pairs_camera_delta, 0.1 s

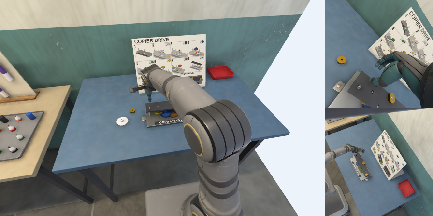R -63 -56 700, -1 69 72, -13 -72 68, 35, tips 13 15 104, 20 63 106, 5 63 105. Base. Head -9 47. Camera 574, 0 -69 -73

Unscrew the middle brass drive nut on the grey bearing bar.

position x=+25 y=-4 z=-2 rotation rx=+0.0 ry=+15.8 rz=+16.7 grip=+1 thumb thumb_x=+0 thumb_y=+0 thumb_z=+0 index index_x=+0 index_y=+0 index_z=+0 middle middle_x=+0 middle_y=-1 middle_z=+0 | base forward=+0 left=+0 turn_left=+0.0
